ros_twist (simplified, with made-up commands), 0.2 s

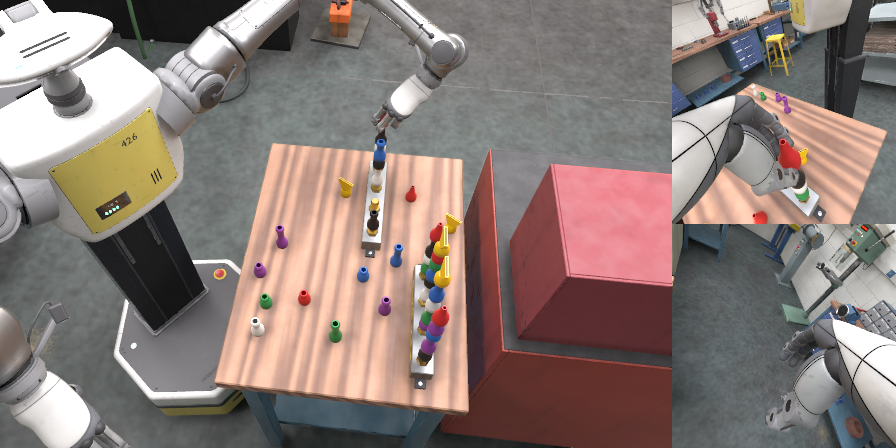R 510 -298 376, 0 0 -100, 100 0 0, 69, tips 12 9 134, 26 94 135, 6 94 135, -11 43 71. L 320 593 241, -36 -2 -93, -8 100 1, 26, tips 15 -28 134, 26 -72 135, 6 -69 135, -11 -47 60. Base. Camera 884 -182 1196, -38 40 -83, 73 69 0

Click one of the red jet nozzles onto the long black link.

right_twist: {linear: {x: 0.001, y: 0.002, z: 0.000}, angular: {x: 0.00, y: 0.00, z: 0.00}}
right_gripper: {position: 0.051}
right_thumb: {thumb_x: 0.005, thumb_y: 0.030, thumb_z: 0.001}
right_index: {index_x: 0.000, index_y: -0.036, index_z: -0.001}
right_middle: {middle_x: 0.000, middle_y: -0.034, middle_z: 0.000}
right_ring: {ring_x: 0.000, ring_y: 0.000, ring_z: 0.000}
left_twist: {linear: {x: 0.066, y: 0.028, z: 0.077}, angular: {x: 0.00, y: -0.24, z: 0.19}}
left_gripper: {position: 0.028}
left_thumb: {thumb_x: -0.005, thumb_y: 0.021, thumb_z: 0.001}
left_index: {index_x: 0.001, index_y: -0.015, index_z: 0.001}
left_middle: {middle_x: 0.000, middle_y: -0.017, middle_z: 0.001}
left_ring: {ring_x: 0.000, ring_y: 0.000, ring_z: 0.000}
cmd_vel: {linear: {x: 0.000, y: 0.000}, angular: {z: 0.00}}
